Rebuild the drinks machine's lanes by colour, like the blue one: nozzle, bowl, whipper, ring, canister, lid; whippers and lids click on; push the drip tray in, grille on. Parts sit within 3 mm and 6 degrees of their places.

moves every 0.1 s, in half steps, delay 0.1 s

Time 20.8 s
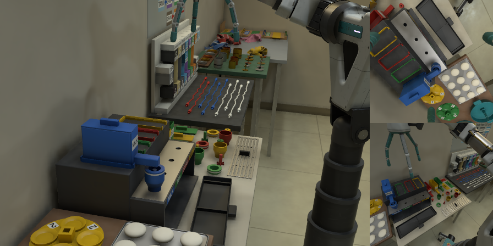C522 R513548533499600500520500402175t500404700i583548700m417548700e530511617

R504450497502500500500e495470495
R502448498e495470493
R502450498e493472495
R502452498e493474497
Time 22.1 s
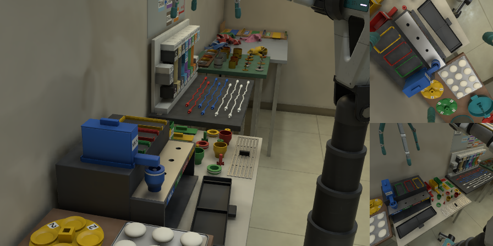C522 R513534533500600500520500402175t500404700i583548700m417548700e528501615

R526570583500504500500t500511500i490494500m510494500e532494614
R530582594500504500500t500511500i491495500m509495500e533518620
R533586599500506500500t500511500i490495500m510495500e535538619
R533590599t500511500i491495500m509495500e539552619
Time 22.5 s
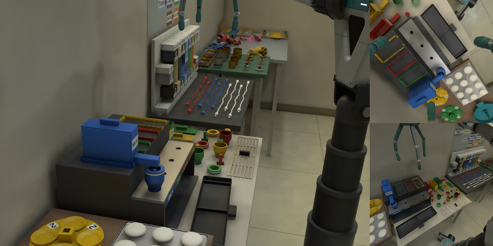C522 R516545546499600500518501402148t500419700i570540700m430540700e532500631

R534590601500504498500t500511500i491494500m509494500e544558614
R534590601500504498500t500511500i491494500m509494500
R533588599500504500500t500511500i490494500m510494500
R533590599502506500500t500511500i490495500m510495500
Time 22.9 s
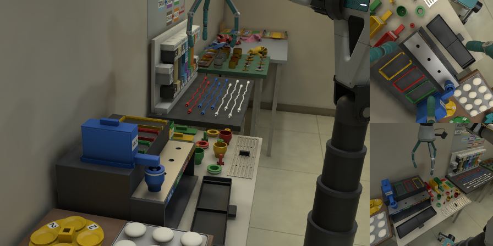C522 R522561563500600500516500401120t500434700i558533700m442533700e539509650

R531590600t500511500i490495500m510495500
R521590600502504500500t500511500i490494500m510494500
R511590600500504500500t500512500i490494500m510494500
R499592602500506500500t500512500i490494500m510494500
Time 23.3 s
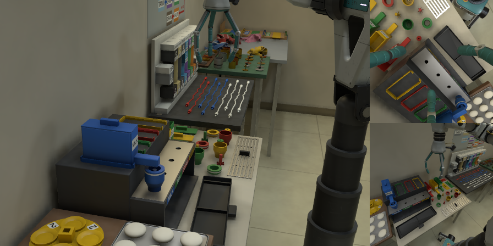C522 R526578582500600500513500401087t500451700i544525700m456525700e554521670

R493592603t500512500i490494500m510494500
R494590605500504500500t500512500i489494500m511494500
R498588606500504502500t500512500i489494500m511494500
R504586607502504502500t500506500i490494500m510494500
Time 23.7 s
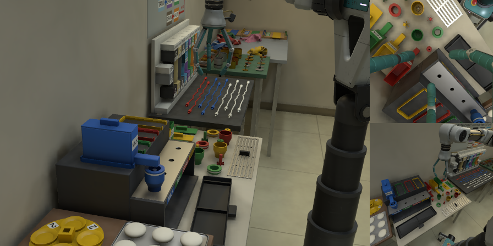C522 R525592597500600499511499401060t500465700i532519700m468519700e565526679

R513584608502504502500t500505500i495497500m505497500
R523582608502504502500t500504499i496498499m504498499
R531582606500506502500t500512497i489493496m511494496
R540582604t500501500i499499500m501499500
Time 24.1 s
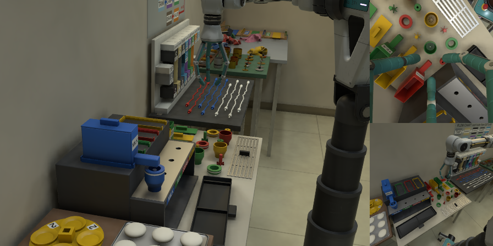C522 R526606615500600500508500400040t500474700i523513700m477513700e581529688

R548584601500504500500t500497501i502501501m498501501
R555584597502504500500
R563584592e596482522
R570584586500504502500e592482515
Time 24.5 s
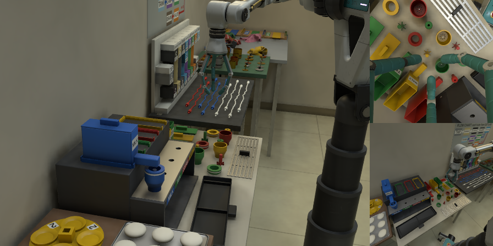C522 R534621633500600499506499400037t500475699i522512699m478512699e599528694

R573584582500504502500e585484510
R565586585500506502500
R555590587
R544596591500506500500
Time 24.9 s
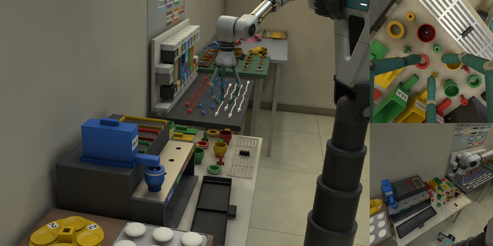C522 R545635647500600500503500400038t500474700i522512699m478513699e613525696

R533600589
R528604580502504500500
R521606565502504502500
R514594542
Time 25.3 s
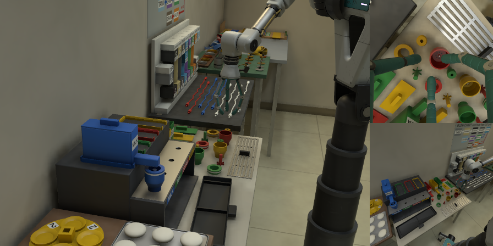C522 R551652662500600499500499400038t500474700i522512699m478513699e615523696

R509576525500504502500
R506546509500502500500
R505522503
hold
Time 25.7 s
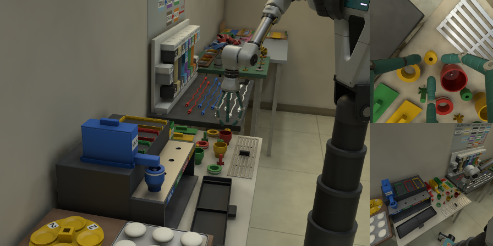C522 R553666668500600500498500400038t500474700i522512699m478513699e609526696

hold
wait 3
R501496496
R503496493
hold
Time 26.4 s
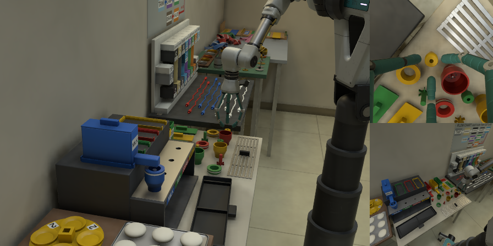C522 R553667668500600500498500400038t500474700i522512699m478513699e608526696

hold
hold
R502514502
R503530504
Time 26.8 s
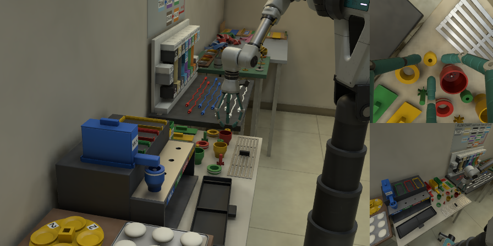C522 R553667667500600500498500400038t500474700i522512699m478513699e609526696

R503538504
R502536502
R500522498
R502510498
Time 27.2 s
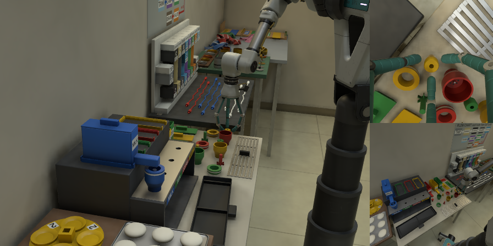C522 R553673668500600500499500400038t500474700i522512699m478513699e605529695

R502502498
hold
hold
Rt500503500i498499500m502499500
R502498498502500502500t500508500i493496500m507496500
